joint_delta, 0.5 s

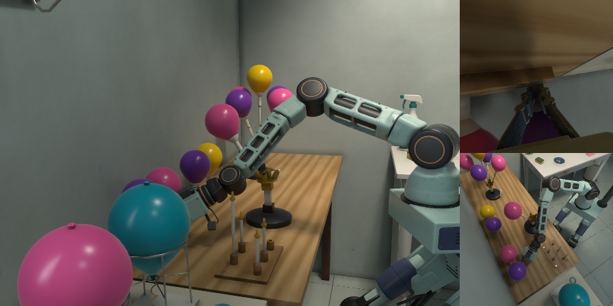R joints 40 67 47 92 5 -25 -52, 803 -46 52, 88 10 -46, -11 99 0, 13. Torso joints 205. Base. Camera 591 1079 517, -2 -98 -22, -100 3 -3

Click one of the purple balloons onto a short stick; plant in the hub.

R631457592606403586496487 B500500500
